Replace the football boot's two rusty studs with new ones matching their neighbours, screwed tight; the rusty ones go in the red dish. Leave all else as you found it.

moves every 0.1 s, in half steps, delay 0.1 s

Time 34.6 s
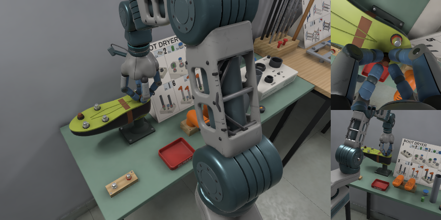C545 R485622389500600500599500512019t500481657i520500658m500519657r481500657e516528330

R501500502502614499500
R500500500502606499500
R499500498500568500500e499500498
hold
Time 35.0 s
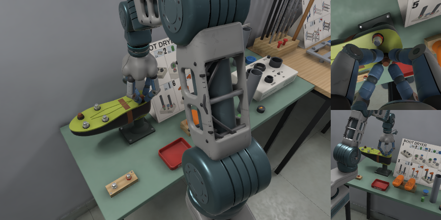C545 R484622389500600500579500439019t500481657i520500658m500519657r481500657e514528329

hold
hold
hold
R500498500500496500500t500504500i494500499m500495500r505500500
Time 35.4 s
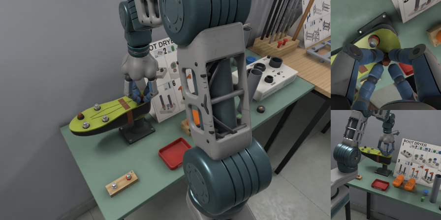C545 R485622389500600500576500435019t500481657i520500658m500519657r481500657e514528329

R500498500500492500500
R498498501500486500500t500504500i495500500r505500500
R500500500500474500500t500504500i498500500m500495500r505500500
R500500500500440500500t500504500i501500500m500499500r505500500
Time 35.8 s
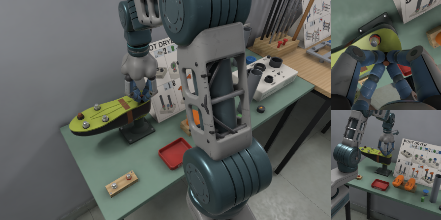C545 R485621389500600500583500444010t500486657i515500658m500515658r486500658e514528329

R500500500500406500500t500499500i498500499m500499499r501500499
R501502502500390500500t500503498i491500496m500493496r506500496
R501502502500386500500t500506496i486500493m500486493r511500493
R498500501500386500500t500509495i484500492m500484492r515500492
